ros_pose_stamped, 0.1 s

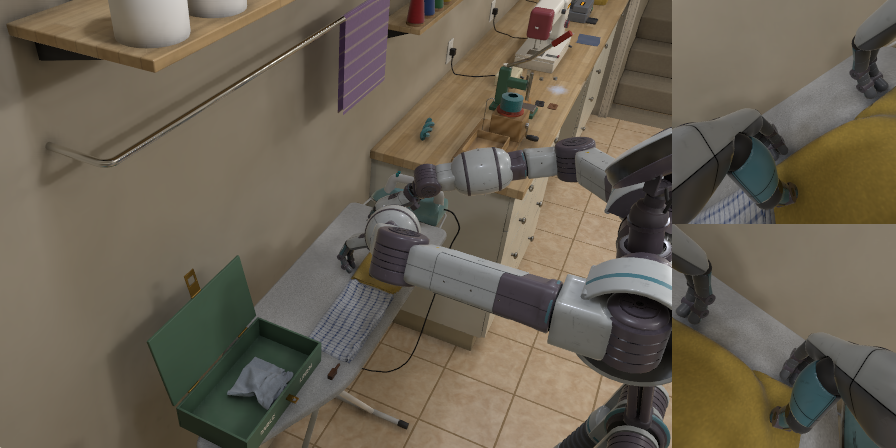R 770 -419 901, -2 0 -100, 100 5 -2, 50, tips 21 22 154, 30 93 155, 6 93 154. L 758 -206 900, -2 0 -100, -100 -4 2, 50, tips 21 -23 153, 30 -93 155, 6 -93 155. Base. Camera 92 1224 2210, 38 -71 -59, -88 -48 2
right_pose: {position: {x: 0.7704, y: -0.4189, z: 0.9006}, orientation: {x: -0.689, y: -0.725, z: 0.009, w: 0.007}}
right_gripper: {position: 0.0502}
right_thumb: {thumb_x: 0.0212, thumb_y: 0.0222, thumb_z: 0.1535}
right_index: {index_x: 0.0296, index_y: 0.0927, index_z: 0.1548}
right_middle: {middle_x: 0.0060, middle_y: 0.0930, middle_z: 0.1544}
left_pose: {position: {x: 0.7576, y: -0.2060, z: 0.9005}, orientation: {x: 0.720, y: -0.694, z: -0.007, w: 0.006}}
left_gripper: {position: 0.0501}
left_thumb: {thumb_x: 0.0213, thumb_y: -0.0229, thumb_z: 0.1533}
left_index: {index_x: 0.0296, index_y: -0.0933, index_z: 0.1548}
left_middle: {middle_x: 0.0059, middle_y: -0.0933, middle_z: 0.1547}
base: {forward: 0.0000, left: 0.0000, turn_left: 0.000}

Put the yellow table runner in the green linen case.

right_pose: {position: {x: 0.7686, y: -0.4193, z: 0.8966}, orientation: {x: -0.689, y: -0.725, z: 0.009, w: 0.007}}
right_gripper: {position: 0.0406}
right_thumb: {thumb_x: 0.0212, thumb_y: 0.0292, thumb_z: 0.1535}
right_index: {index_x: 0.0296, index_y: 0.0878, index_z: 0.1548}
right_middle: {middle_x: 0.0060, middle_y: 0.0890, middle_z: 0.1544}
left_pose: {position: {x: 0.7562, y: -0.2060, z: 0.8965}, orientation: {x: 0.720, y: -0.694, z: -0.007, w: 0.005}}
left_gripper: {position: 0.0422}
left_thumb: {thumb_x: 0.0213, thumb_y: -0.0274, thumb_z: 0.1533}
left_index: {index_x: 0.0296, index_y: -0.0883, index_z: 0.1548}
left_middle: {middle_x: 0.0059, middle_y: -0.0888, middle_z: 0.1547}
base: {forward: -0.0002, left: 0.0000, turn_left: 0.000}
